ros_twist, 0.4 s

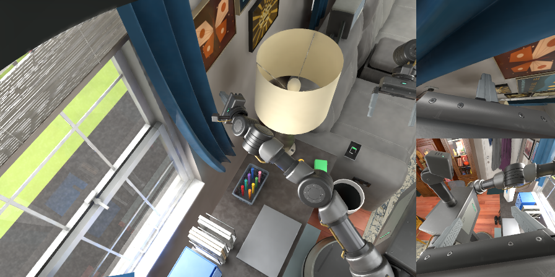R 338 -155 1604, -27 84 -47, 94 34 6, 110. L 882 18 1514, 86 -45 -23, -8 -57 82, 0. Camera 356 563 2491, 40 -32 -86, -77 -63 -12

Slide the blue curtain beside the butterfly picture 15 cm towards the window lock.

right_twist: {linear: {x: 0.000, y: 0.000, z: 0.000}, angular: {x: 0.00, y: 0.00, z: 0.00}}
right_gripper: {position: 0.110}
left_twist: {linear: {x: 0.024, y: 0.007, z: -0.012}, angular: {x: 0.00, y: -0.15, z: -0.01}}
left_gripper: {position: 0.000}
